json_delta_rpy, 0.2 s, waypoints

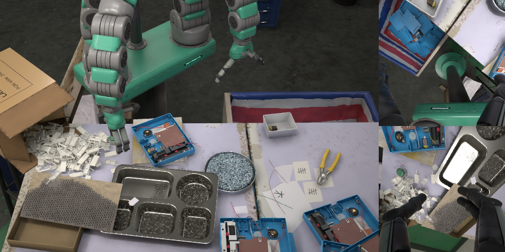R 420 -415 946, 0 0 -100, 97 -24 0, 60, tips 0 -39 146, 12 38 147, -12 38 147. L 433 119 937, 1 1 -100, -10 -99 -1, 126, tips 0 101 126, 12 -102 129, -12 -102 129. Camera 1294 -881 2013, -52 46 -72, 66 75 0

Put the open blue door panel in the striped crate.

{"right": {"position": {"x": 5.8, "y": -47.7, "z": 18.0}, "rotation": {"roll": -0.2, "pitch": -0.1, "yaw": 0.0}, "thumb": {"thumb_x": 0.0, "thumb_y": -0.5, "thumb_z": -0.2}, "index": {"index_x": 0.0, "index_y": 0.1, "index_z": -0.1}, "middle": {"middle_x": 0.0, "middle_y": 0.1, "middle_z": -0.1}}, "left": {"position": {"x": -5.6, "y": -56.0, "z": -9.0}, "rotation": {"roll": -1.0, "pitch": 0.4, "yaw": -1.5}, "thumb": {"thumb_x": 0.0, "thumb_y": 1.0, "thumb_z": -1.0}, "index": {"index_x": 0.0, "index_y": -0.3, "index_z": -0.2}, "middle": {"middle_x": 0.0, "middle_y": -0.3, "middle_z": -0.2}}}
